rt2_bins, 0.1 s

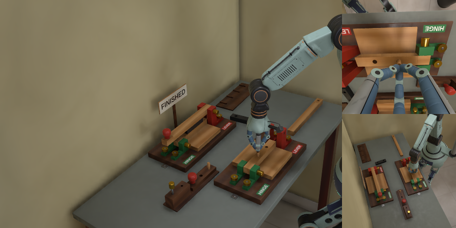R 364 10 125, 0 0 -100, 91 41 1, 0, tips 0 -6 147, 7 5 146, -7 5 147. Base. Camera 517 1391 1150, 11 -85 -52, -99 -7 -9

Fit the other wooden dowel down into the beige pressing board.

0 134 128 133 128 128 128 233 128 121 129 134 131 129 122 131 129 128 128 128
